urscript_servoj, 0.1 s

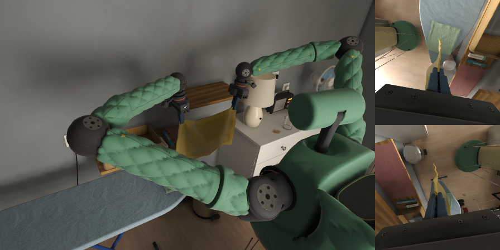R joints 142 39 -129 120 -52 65 150, 625 -127 361, 0 14 -99, -100 0 0, 3. L joints 129 54 -113 121 117 -80 -29, 627 205 362, 0 -14 -99, 100 0 0, 3. Torso joints 723. Base. Camera -255 714 975, 72 -45 -53, -50 -86 4
servoj([2.4864, 0.6791, -2.2550, 2.0938, -0.9098, 1.1342, 2.6149]) # right
rq_move(249) # right
servoj([2.2527, 0.9464, -1.9690, 2.1070, 2.0484, -1.3998, -0.5096]) # left
rq_move(249) # left
set_torso([0.723])
set_base([0.000, 0.000, 0.0000])

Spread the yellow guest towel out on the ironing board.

servoj([2.4866, 0.6737, -2.2541, 2.0927, -0.9087, 1.1339, 2.6194]) # right
rq_move(255) # right
servoj([2.2521, 0.9513, -1.9692, 2.1071, 2.0486, -1.4002, -0.5148]) # left
rq_move(255) # left
set_base([0.000, 0.028, -0.0003])
